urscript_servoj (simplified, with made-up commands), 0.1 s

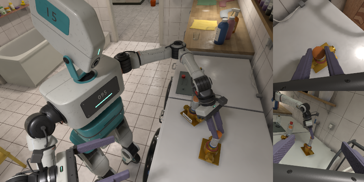R joints 27 27 26 138 -83 91 -19, 381 -156 1226, 47 87 -17, 88 -44 20, 128. L joints 93 55 -91 102 -106 66 37, 592 250 1006, 49 -11 -86, -24 -97 -1, 33. Torso joints 388. Base. Camera 602 -267 1702, -50 53 -69, 78 62 -10
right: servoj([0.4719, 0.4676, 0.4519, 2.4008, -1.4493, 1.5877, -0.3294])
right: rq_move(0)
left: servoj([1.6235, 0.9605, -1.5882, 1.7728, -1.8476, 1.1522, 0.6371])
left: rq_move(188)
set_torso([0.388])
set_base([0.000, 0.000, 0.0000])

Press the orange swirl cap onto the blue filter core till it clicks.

right: servoj([0.4730, 0.4672, 0.4468, 2.3973, -1.4533, 1.5867, -0.3312])
left: servoj([1.5995, 0.9586, -1.5963, 1.7678, -1.8666, 1.1290, 0.6415])
left: rq_move(214)
set_base([0.000, 0.000, -0.0001])
